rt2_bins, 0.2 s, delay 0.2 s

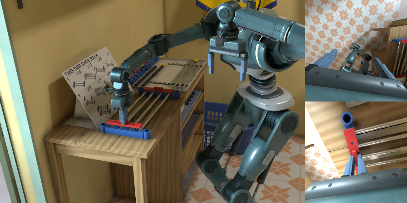R 590 -63 73, 0 0 -100, -65 -76 0, 11. L 300 280 352, -1 0 -100, 48 -88 0, 110. Base. Camera 898 1272 784, -29 -86 -42, -94 34 -5

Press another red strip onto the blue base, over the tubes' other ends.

0 128 128 124 128 128 128 255 128 128 128 128 128 128 0 128 128 128
